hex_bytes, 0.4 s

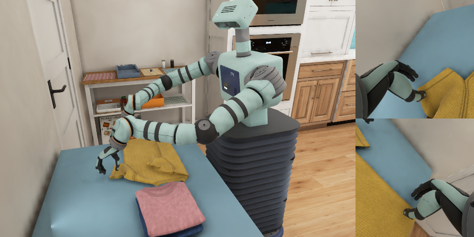R -292 558 1073, 7 100 2, -96 7 -29, 34, tips 12 16 104, 18 63 105, 3 63 105. L -278 551 810, 7 100 1, 98 -7 17, 36, tips 12 -15 104, 18 -64 105, 3 -63 105. Base. Camera 588, -1 39 92, 100 2 0

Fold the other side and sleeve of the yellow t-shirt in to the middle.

7FB80B88C8008008009428008008008008008008008008007FD7FA8C58008008008CC800800800800800800800800800800800800
